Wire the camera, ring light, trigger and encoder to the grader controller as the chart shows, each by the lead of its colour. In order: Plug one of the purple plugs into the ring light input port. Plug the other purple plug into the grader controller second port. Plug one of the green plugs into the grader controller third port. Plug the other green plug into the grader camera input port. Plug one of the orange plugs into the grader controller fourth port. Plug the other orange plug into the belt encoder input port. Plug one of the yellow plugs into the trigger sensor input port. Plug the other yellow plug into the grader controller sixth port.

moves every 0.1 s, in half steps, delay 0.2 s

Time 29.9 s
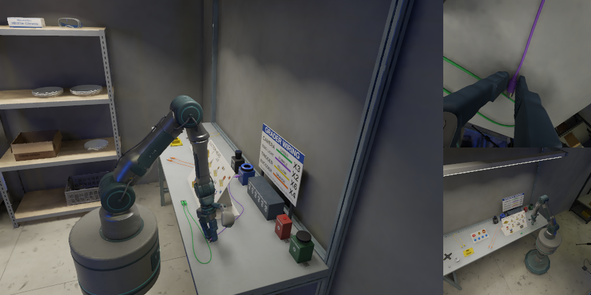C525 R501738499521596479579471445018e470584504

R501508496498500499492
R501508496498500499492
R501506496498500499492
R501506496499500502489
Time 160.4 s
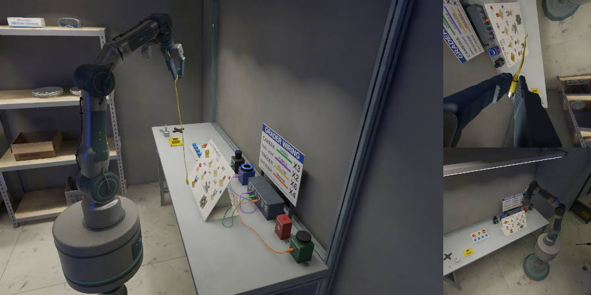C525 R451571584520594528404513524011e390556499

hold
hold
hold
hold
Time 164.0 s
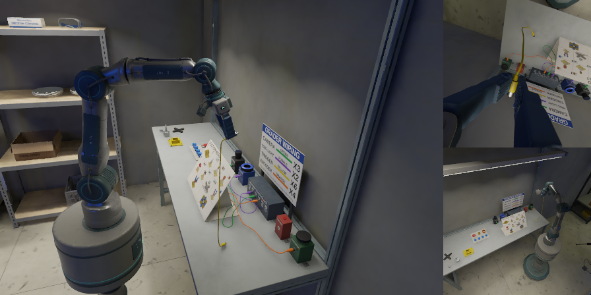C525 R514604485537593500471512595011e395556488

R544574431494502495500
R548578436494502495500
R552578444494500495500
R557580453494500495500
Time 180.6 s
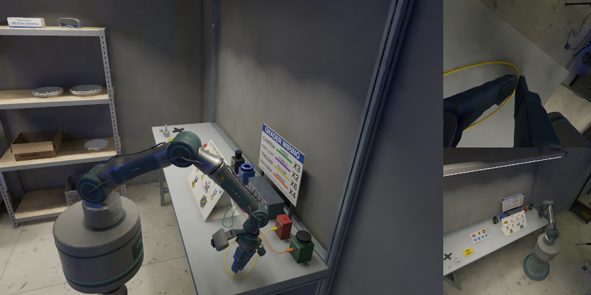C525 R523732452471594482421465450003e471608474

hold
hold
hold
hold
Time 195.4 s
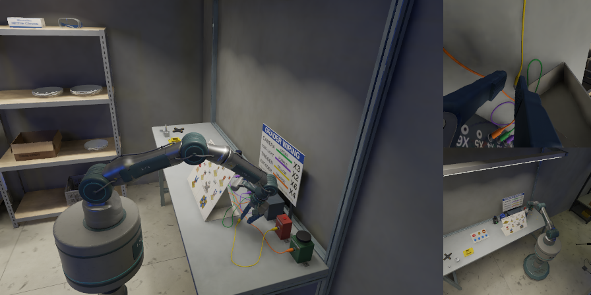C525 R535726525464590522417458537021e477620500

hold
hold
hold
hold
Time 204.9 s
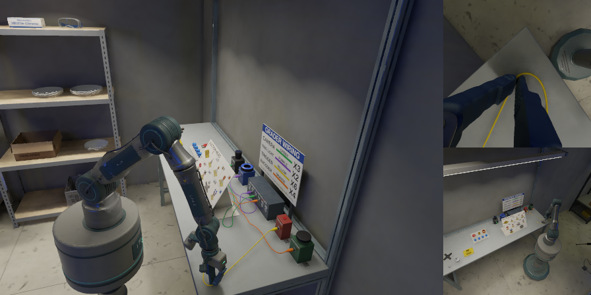C525 R501738440511599493421513559005e454590461

R512492514
R520482523498500499500
R522470533500500500538
R521462554503500502500
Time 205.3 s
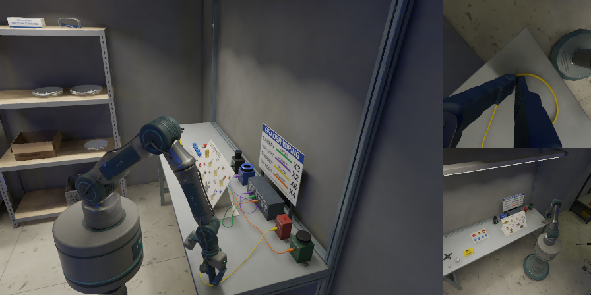C525 R503737441511599492421513559005e454590461

R516462574508500506500
R512464585510498510500
R510468587511498511500
R510472587513498510500
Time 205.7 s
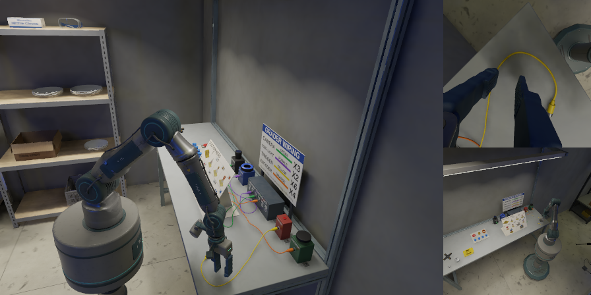C525 R507730453508600495420509560042e453586468

R512478585513498510500
R510484584513500510500
R510490584513500510500
R510496581511500509500
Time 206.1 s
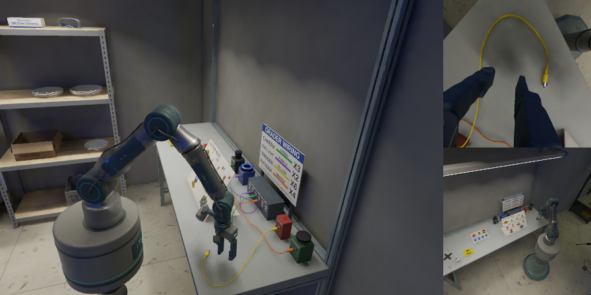C525 R510726470500600503419498559043e453585476

R509498576511498509500
R506500551
R501498521
R499498504503500500500
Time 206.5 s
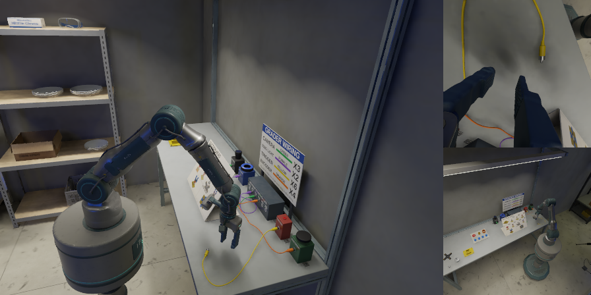C525 R512725486493599510419489558043e456587483

hold
R498498499
hold
hold
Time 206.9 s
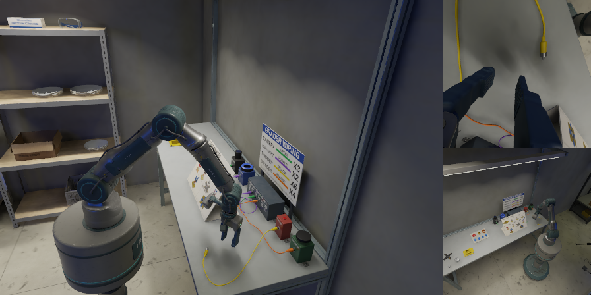C525 R512725488493599511419488558043e457588484

hold
hold
hold
hold
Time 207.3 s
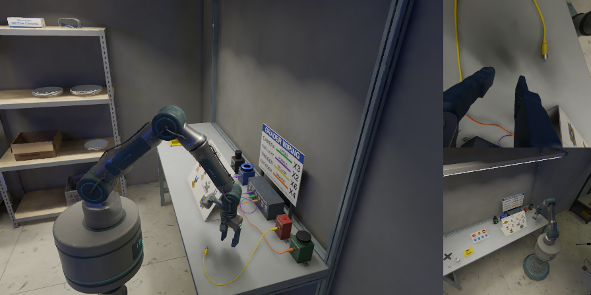C525 R512725488493599511419488558043e457588484

hold
hold
hold
hold
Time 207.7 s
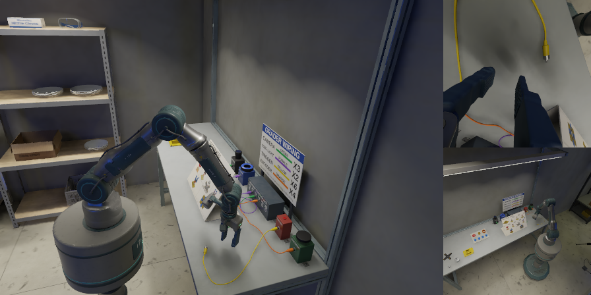C525 R512725487493599511419488558043e457588484

hold
hold
hold
hold
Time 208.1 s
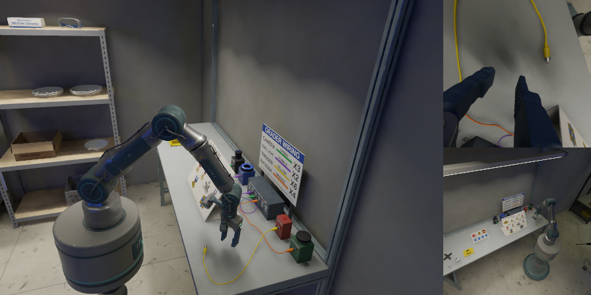C525 R512725487493599511419488558043e457588484

hold
hold
hold
R486496499500490503479
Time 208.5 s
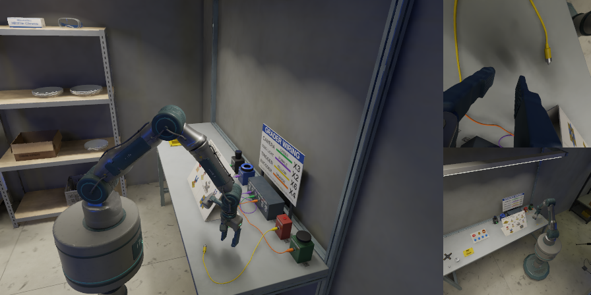C525 R512725487493599511419488558043e457588484

R472492496499480507500
R462490493501474508500
R459490493500470510500
R458490492501468511500
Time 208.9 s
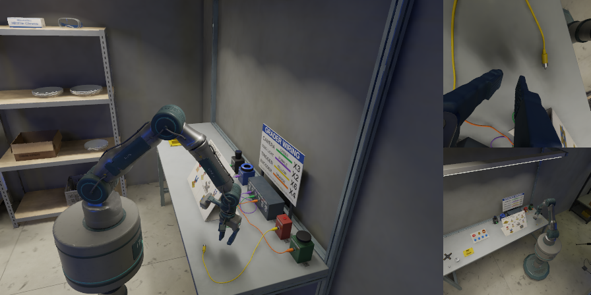C525 R509724487489599510415485550022e456587484

R459490493503466512500
R462490493503468512500
R464492494503468512500
R465494496506470512500
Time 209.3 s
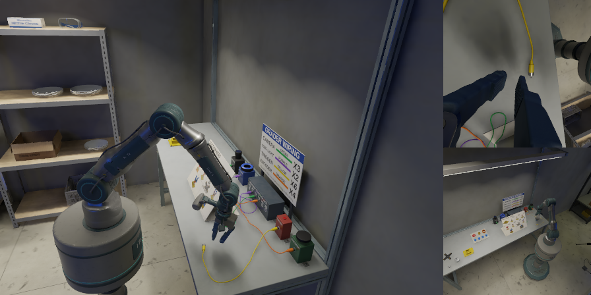C525 R500723485478597508406477526022e455586484

R467496494506472512500
R471510495504478508500
R474522500502486507500
R483520502502492504500
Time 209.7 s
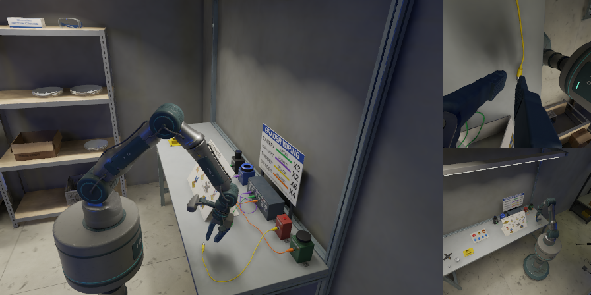C525 R494722484470595507405469508022e455586483

R492508501
R496500499
hold
hold
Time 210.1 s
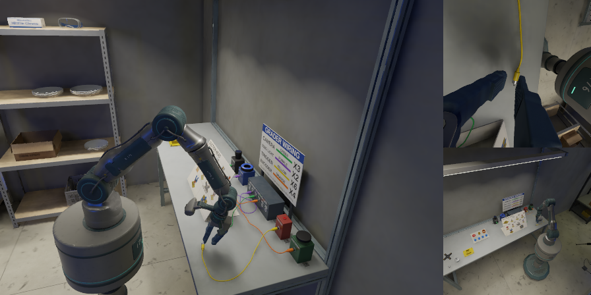C525 R492726484467594506406467502022e457588484

hold
hold
hold
hold
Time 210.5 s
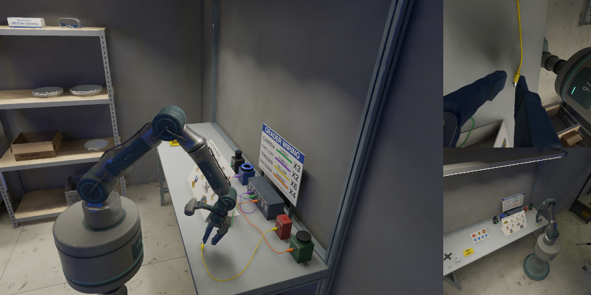C525 R491726484468594506406467503022e457588484

hold
hold
hold
hold
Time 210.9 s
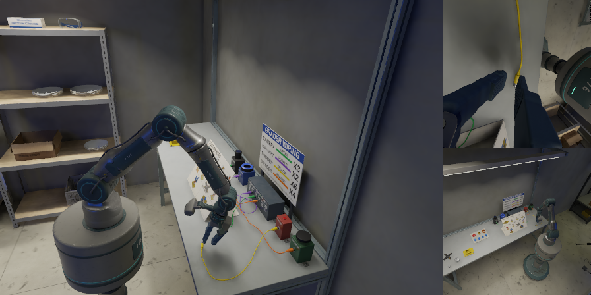C525 R491726484468594506406467503022e457588484

hold
hold
hold
hold
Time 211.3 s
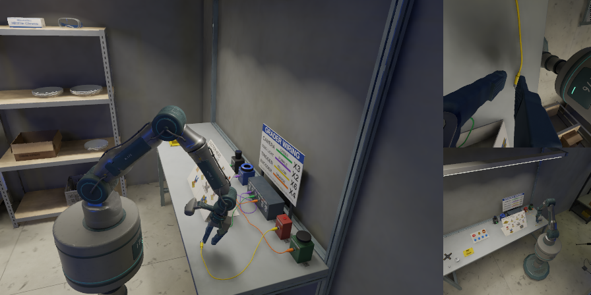C525 R491726484468594506406467503022e457588484

hold
hold
hold
hold
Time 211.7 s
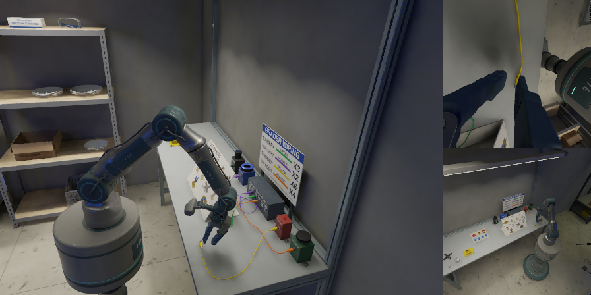C525 R491726484468594506406467503022e457588484

R485508506500496490521
R470518512499492482500
R460520515500492477500
R463520514500492477500
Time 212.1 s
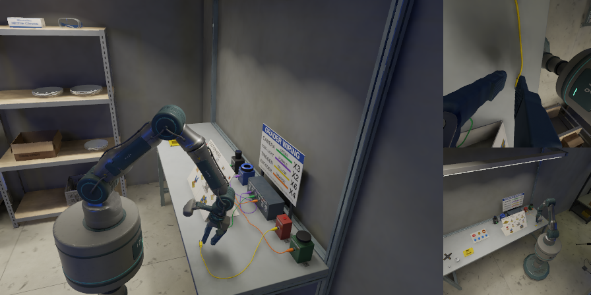C525 R490727485471596506404471501022e457587484

R469518511500492480500
R470518509501492483500
R479522507501496488500
R489526504501498496500
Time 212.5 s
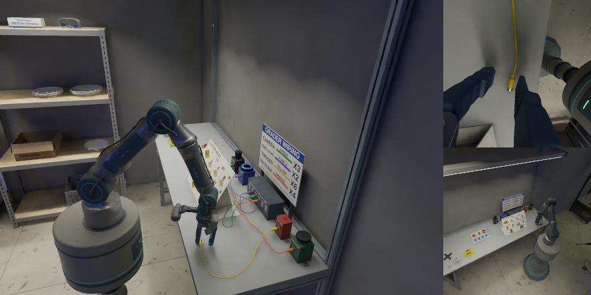C525 R483732488486599504401486495043e452583486

R496522502
R497510500
R496502499
hold
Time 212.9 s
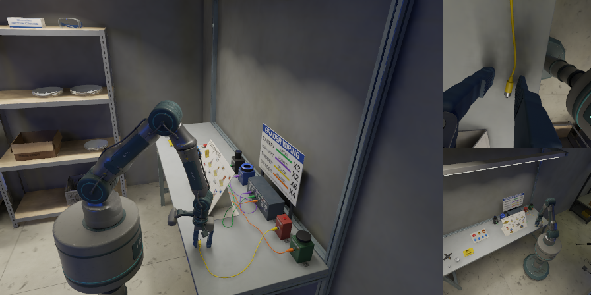C525 R481737488489599505401490494043e454584486

hold
hold
hold
hold
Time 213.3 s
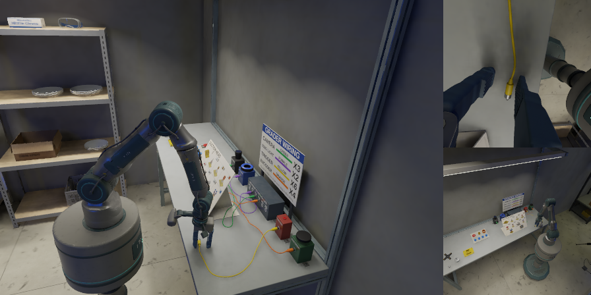C525 R481737488489599505401489494043e454585486

hold
R499498507499496507481
R500500513498492516475
R500500516498490519500
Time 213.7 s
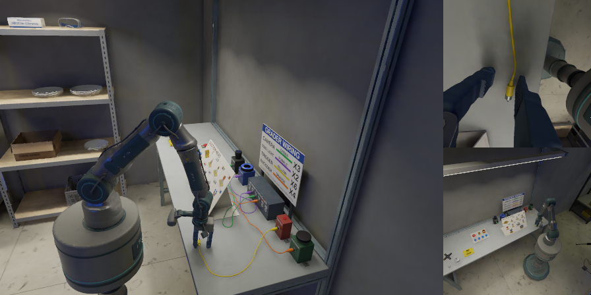C525 R481737488489599505401489493043e454585486

R499500514498492519500
R498502509497496520500
R498504503497498520500
R499506502499500514500
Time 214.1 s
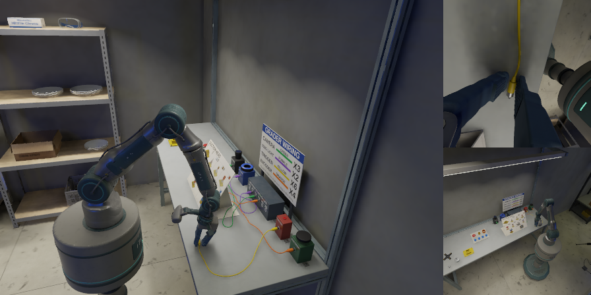C525 R481737491475597502404476488018e457588489

R497506500
hold
R494506501500500500484
hold
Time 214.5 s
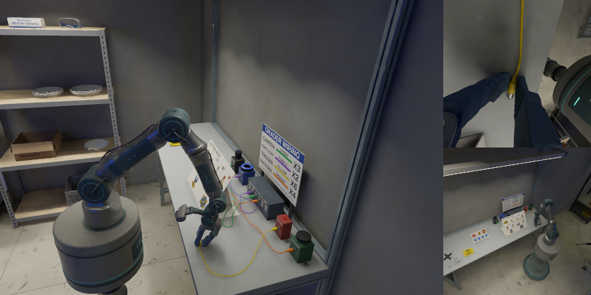C525 R482738491467595501406468488016e461592490

hold
hold
hold
hold
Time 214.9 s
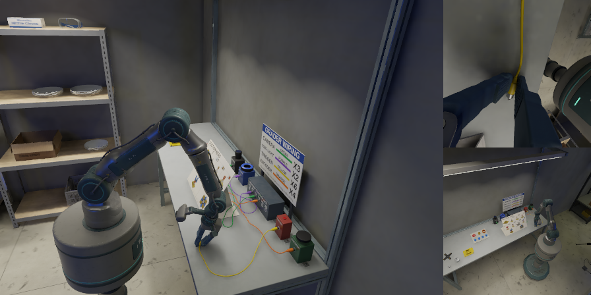C525 R482738491467595501406468488011e461592490

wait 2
R496484499500504497500
R500464500499508494500
R516450502497516488500
R535454504495524483500
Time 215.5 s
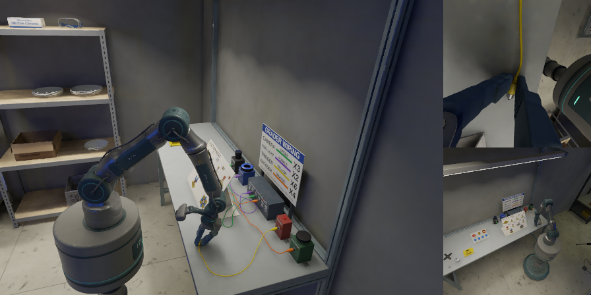C525 R482736491468595501406468490011e460591490

R561466507495530481500
R579476509498534480500
R594484510499536482500
R597486510499536482500
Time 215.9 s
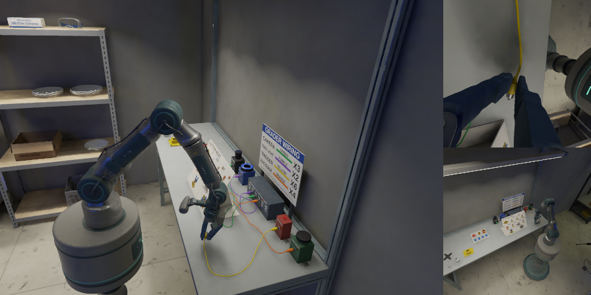C525 R491728492480598502402480508011e454585490

R599488514501536483500
R599490517502538484500
R598492521504538488500
R597492525505538491500
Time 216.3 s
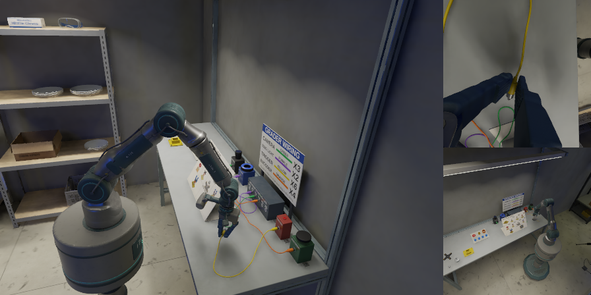C525 R511726495492600506406491534011e457587490

R595494531505538494500
R592496539507540495500
R585496547507540498500
R578496556507538501500
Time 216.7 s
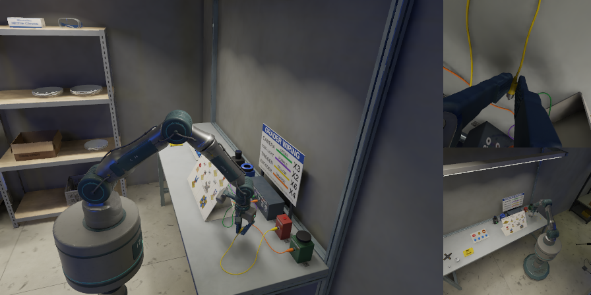C525 R532725500499600510419493558011e463594491

R565498566506538505500
R552500576505538507500
R529500589505538509500
R505500598505536509500
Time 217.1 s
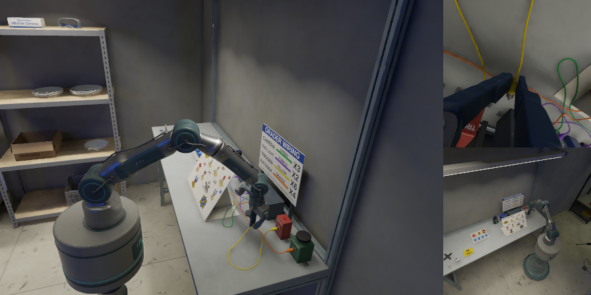C525 R548725512499599514439488579011e470605495

R483498599505534509500
R474498591504530508500
R491506567502520507500
R515512540502508504500
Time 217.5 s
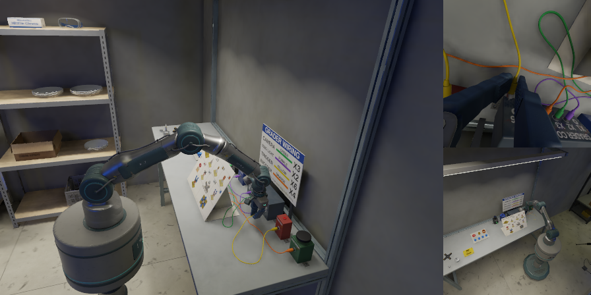C525 R549725532496598517462483591011e472611504

R520512516
R510504503
R500496497501502498500
R497494498
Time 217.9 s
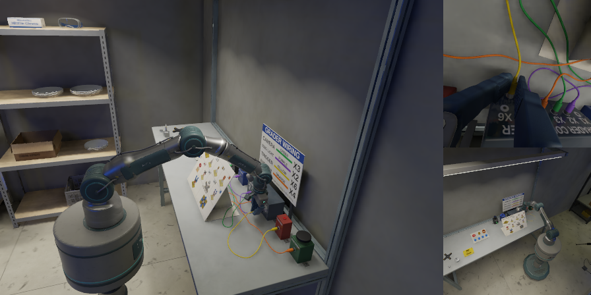C525 R551728540494598518469481593011e474617510

hold
hold
hold
hold
R498496496
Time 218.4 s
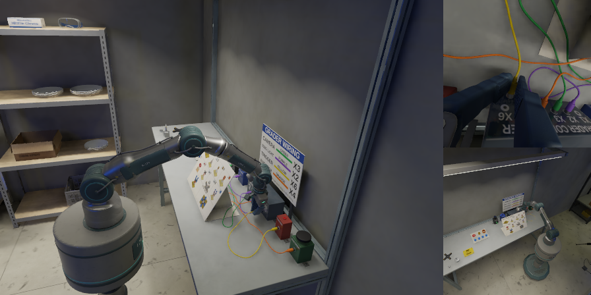C525 R551728540495598519469481593011e473617509

hold
hold
hold
R510496500
R522496502499500502500
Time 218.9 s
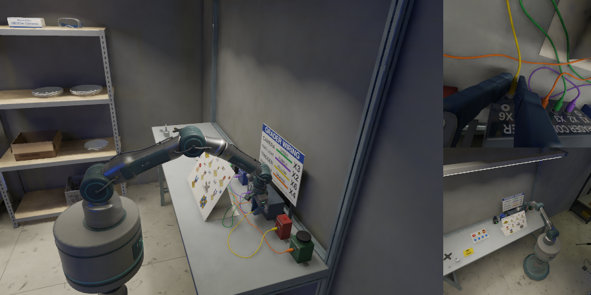C525 R551727540495598519469481593011e473617509

R522498502
R515500504
R510496503
R506496502
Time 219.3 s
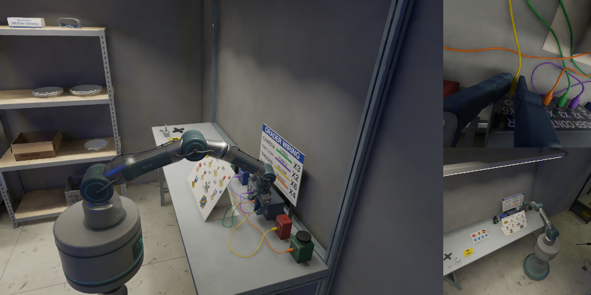C525 R555728541494598518469481593011e475621510

R504496501
hold
hold
hold
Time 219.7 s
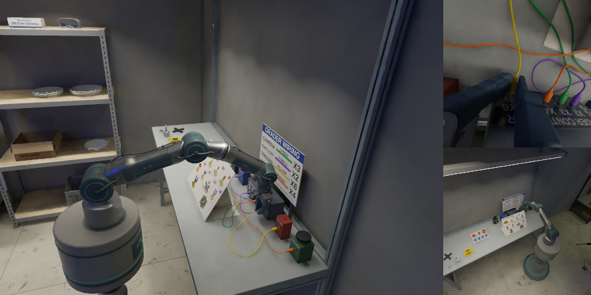C525 R556727541494598518469481593011e476624510

R506496499
R510496500
R513496500
R514498501
R514498501
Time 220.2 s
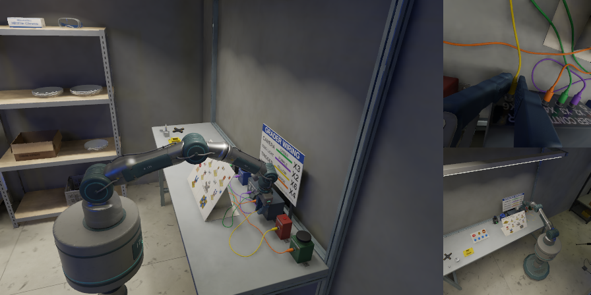C525 R557727542493598518469481593011e477625510

R514498501
hold
hold
R502496497
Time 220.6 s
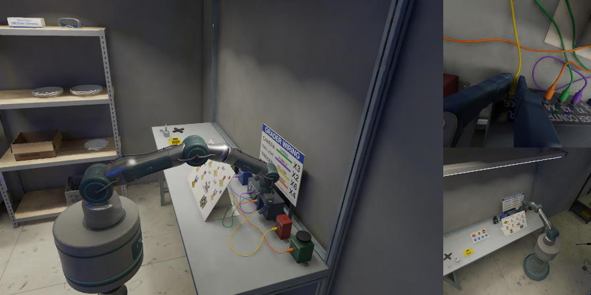C525 R558727542493598518469481593011e477628510

R498496496
R497496495
R494496495
hold
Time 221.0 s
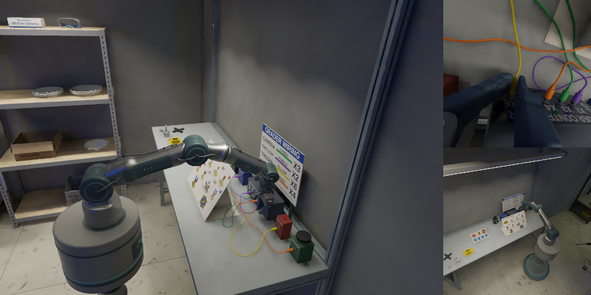C525 R558727542494598518469481593011e477627510

hold
hold
R497496498500500500500
hold
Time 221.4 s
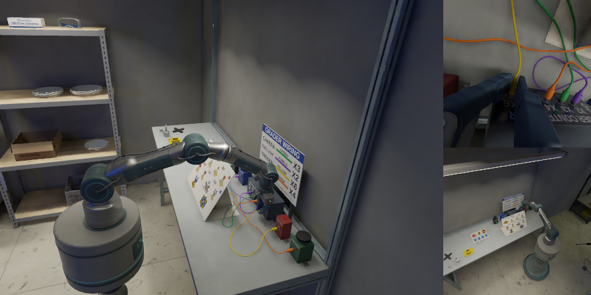C525 R558727542494598518469481593011e477625510

hold
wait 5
R497496498500500500510
R497496498500500500507
hold
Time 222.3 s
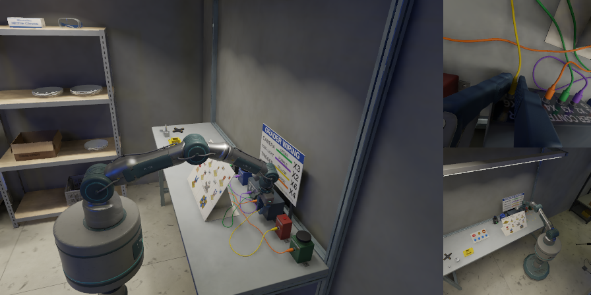C525 R558727542494598518469481593011e477626510

hold
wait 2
R497492498
R498476493
R497456490
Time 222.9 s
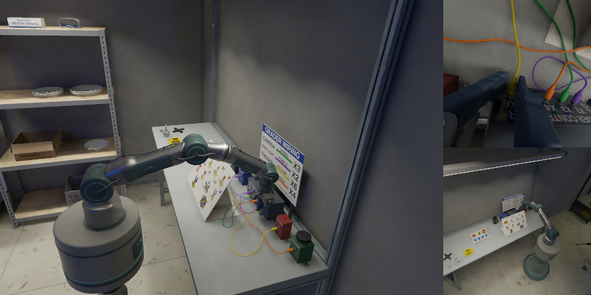C525 R558727542494598518469481593018e477626510

R496438486499502494500
R490426484500502487540
R480418487499502479540
R473416489498502470540
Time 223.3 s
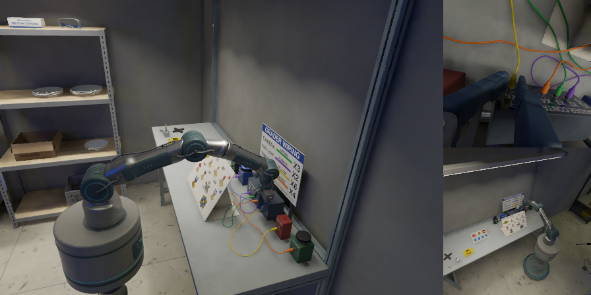C525 R558720541495598518469482593018e475620509

R473414492496502466540
R475410493497504465540
R478410493496504466540
R478412493496502466540
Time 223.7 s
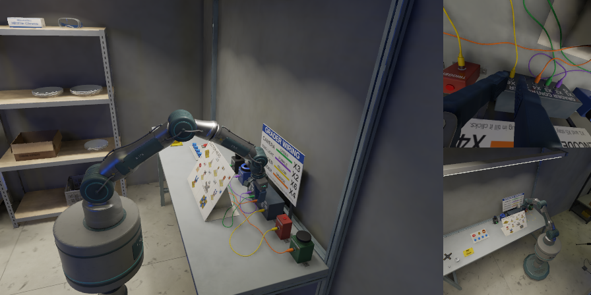C525 R554704538515598516468489594018e462596508

R481420495497502472540
R482436496497502478540
R491464498500502487531
R497486498
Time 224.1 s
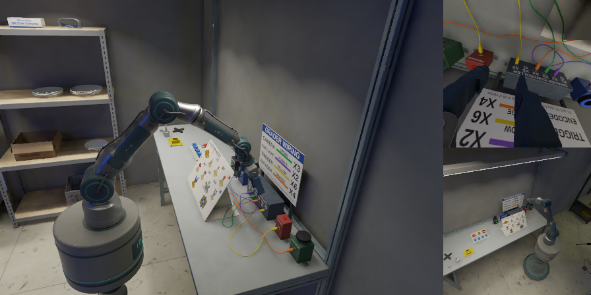C525 R549686537538592514468499595059e446579506

R500498497500500500500
hold
hold
hold
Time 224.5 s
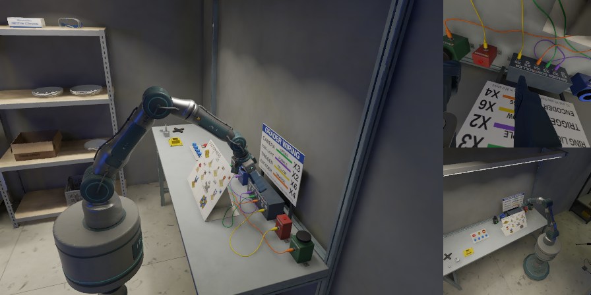C525 R549682537543589513469501595090e442576506

hold
hold
hold
hold
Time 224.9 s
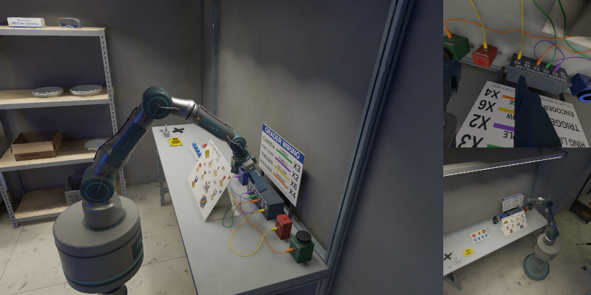C525 R548682537543589513469501595090e442576506

hold
hold
hold
hold
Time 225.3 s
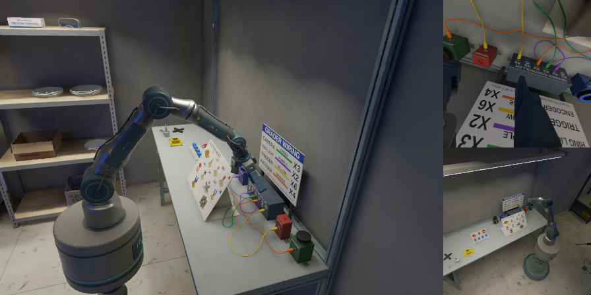C525 R548682537543589513469501595090e442576506

hold
hold
hold
hold
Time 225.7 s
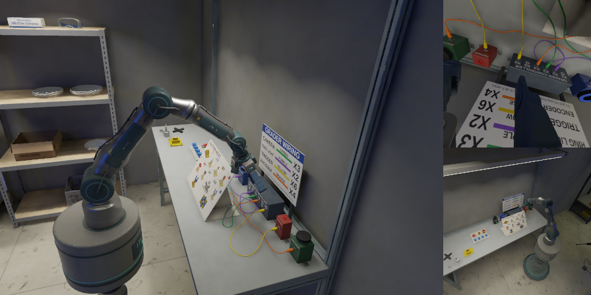C525 R548682537543589513469501595090e442576506

done
